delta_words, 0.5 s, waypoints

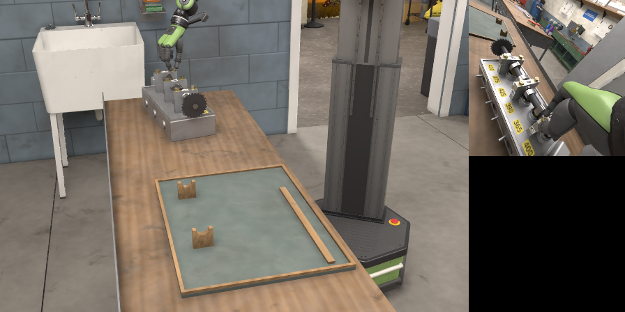R -222 544 1887, 0 100 -1, -61 0 -80, 6, tips 17 33 124, 15 63 125, 7 45 70, -11 41 61. Base. Camera 1562, -1 43 90, 100 1 0

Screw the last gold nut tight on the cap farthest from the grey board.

R right 0 close 6t489507500i511492499m500500499r500500500 B500500500
